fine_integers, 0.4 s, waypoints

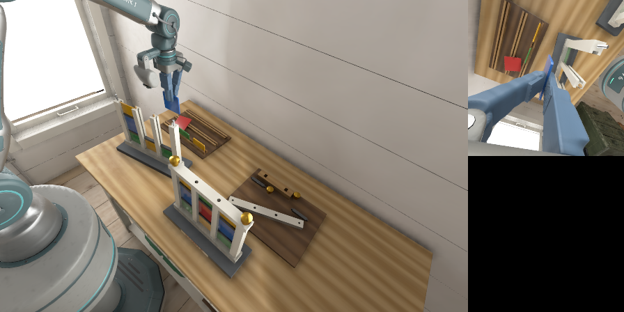R 574 33 1025, 0 1 -100, -100 -7 0, 3. Base. Camera 91 -517 1500, 60 32 -73, 56 -82 11
57403,3296,102512,-22917,21395,21,252,0,0,0

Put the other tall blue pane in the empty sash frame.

49122,-922,107990,-23736,20850,236,10,0,1,0
